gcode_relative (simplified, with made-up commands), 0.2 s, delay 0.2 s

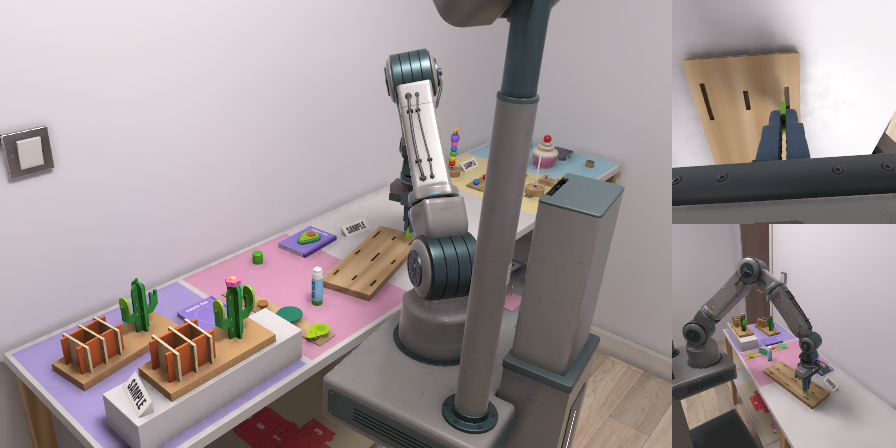R 359 -429 68, 0 0 -100, -99 -15 0, 4. Base. Camera -350 940 831, 51 -74 -45, -82 -58 2

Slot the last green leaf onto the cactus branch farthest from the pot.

G91 G1 X16.4 Y42.6 Z8.5 A-0.1 B-0.1 C5.4 S0.2
